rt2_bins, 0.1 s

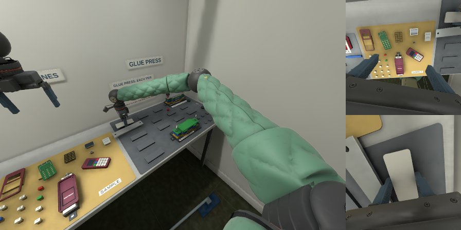R 867 44 19, 0 0 -100, 97 24 0, 51. L 677 300 322, 0 0 -100, 0 -100 0, 110. Base. Camera 145 -30 551, 75 -31 -59, -38 -92 1

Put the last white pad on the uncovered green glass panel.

0 129 128 134 128 128 128 142 128 128 128 128 128 128 0 128 128 128
